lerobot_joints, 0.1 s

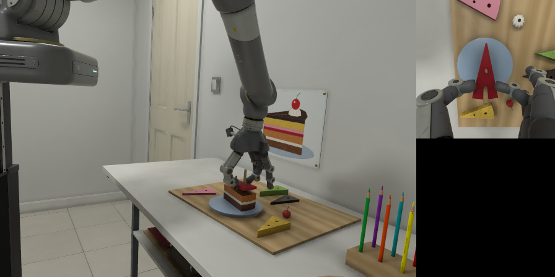R joints 21 72 43 95 -69 47 5, 592 146 98, -7 14 -99, 86 51 1, 36, tips 0 -31 158, 30 93 177, 0 28 161, -30 93 177. Torso joints 942. Base. Camera 403 -747 365, 8 99 -15, 100 -8 6
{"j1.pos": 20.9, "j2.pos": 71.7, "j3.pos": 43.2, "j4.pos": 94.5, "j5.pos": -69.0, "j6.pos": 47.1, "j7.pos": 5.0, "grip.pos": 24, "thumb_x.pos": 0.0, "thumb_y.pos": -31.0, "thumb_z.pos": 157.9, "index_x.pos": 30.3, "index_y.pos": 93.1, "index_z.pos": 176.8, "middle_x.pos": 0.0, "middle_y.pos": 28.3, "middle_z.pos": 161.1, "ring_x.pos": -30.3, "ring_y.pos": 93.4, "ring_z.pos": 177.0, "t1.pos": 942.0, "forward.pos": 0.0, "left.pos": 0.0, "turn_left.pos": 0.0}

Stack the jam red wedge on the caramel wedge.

{"j1.pos": 20.8, "j2.pos": 72.2, "j3.pos": 42.9, "j4.pos": 94.2, "j5.pos": -69.1, "j6.pos": 46.7, "j7.pos": 5.1, "grip.pos": 14, "thumb_x.pos": 0.0, "thumb_y.pos": -24.0, "thumb_z.pos": 154.1, "index_x.pos": 30.3, "index_y.pos": 93.8, "index_z.pos": 176.2, "middle_x.pos": 0.0, "middle_y.pos": 16.3, "middle_z.pos": 156.1, "ring_x.pos": -30.3, "ring_y.pos": 93.8, "ring_z.pos": 176.9, "t1.pos": 942.0, "forward.pos": -0.1, "left.pos": 0.0, "turn_left.pos": 0.0}
